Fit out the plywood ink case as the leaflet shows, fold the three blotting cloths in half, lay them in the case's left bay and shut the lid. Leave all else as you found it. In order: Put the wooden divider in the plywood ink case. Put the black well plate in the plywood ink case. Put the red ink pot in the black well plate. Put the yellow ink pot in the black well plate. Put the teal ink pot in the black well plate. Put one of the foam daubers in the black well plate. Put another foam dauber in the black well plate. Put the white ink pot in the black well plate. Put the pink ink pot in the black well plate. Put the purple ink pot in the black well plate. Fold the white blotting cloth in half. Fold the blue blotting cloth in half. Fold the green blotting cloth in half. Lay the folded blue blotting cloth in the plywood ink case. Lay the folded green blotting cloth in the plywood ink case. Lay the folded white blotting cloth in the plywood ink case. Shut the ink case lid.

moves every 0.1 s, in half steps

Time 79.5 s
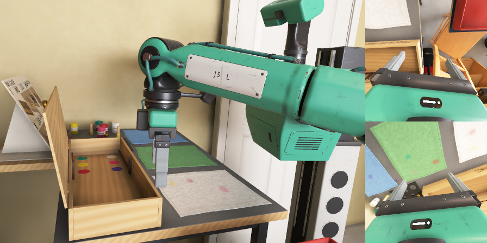C512 R482552502500600500514500401110e489509595 L490559383500600500514500401110e570517339

R503498501 L503498501
R499496509
R490494520500498500500
R482492535500496500500
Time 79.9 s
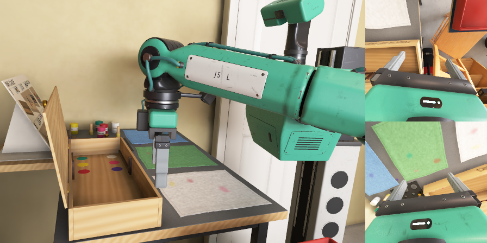C512 R480552505500600500515500401110e490509596 L490559382501600500514500401110e571517339

R473488547500496500500 L501496504
R468486557500494500500
R464484564500492500500
R461482567500492500500
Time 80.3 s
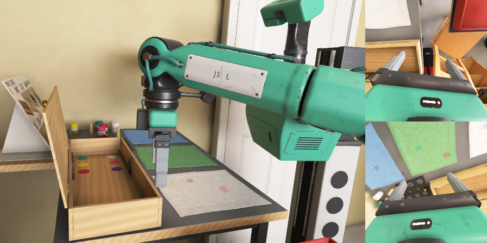C512 R473549516500600500520500402110e493510605 L490559383501600500514500401110e570517339

R459482568500494500500
R459482568500494500500
R459482568500492500500e525496538
R461482567501492502500
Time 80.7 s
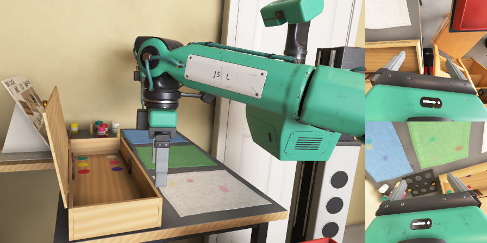C512 R463545530500600500525500403110e499511614 L490559383501600500514500401110e570517339

R461482567501494502500
R461482567500494500500
R459482568500492500500
R459484568501492502500
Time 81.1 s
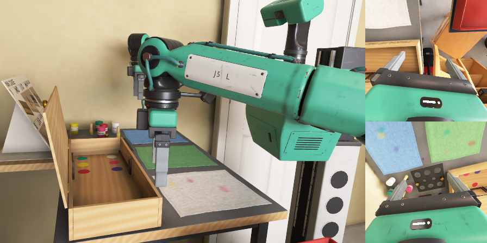C512 R454542544500600500530499405110e503511620 L490559383501600500514500401110e570518339

R460482565501494502500
R465484560500494500500
R470486552500494500500
R477490539e506490504
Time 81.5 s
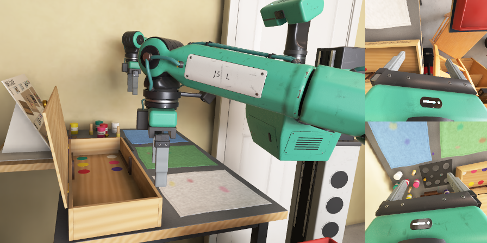C512 R447539556500600499534499406110e506512623 L490559383501600500514500401110e570518339

R484492528501498502500e505484503
R493494517e502486499
R498496507
R501496502500500500500
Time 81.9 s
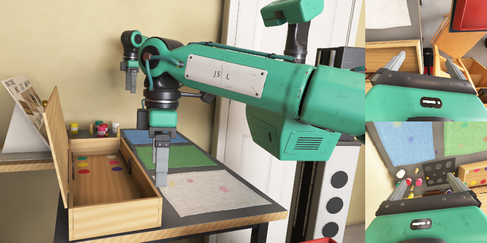C512 R445538559500600499535500406110e507509624 L490559383501600500514500401110e570517339

hold
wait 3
R504498501
hold
hold
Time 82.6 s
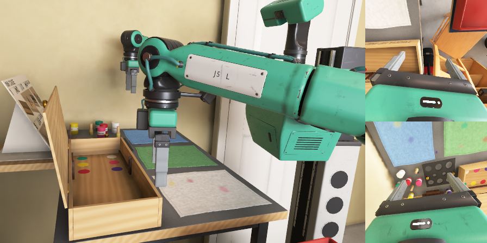C512 R445538559500600500535500406110e507509624 L490559383501600500514500401110e570517339

hold
R496502499500494500500
R488506495500488500494
R478512490500482500500
R473514488500476500488
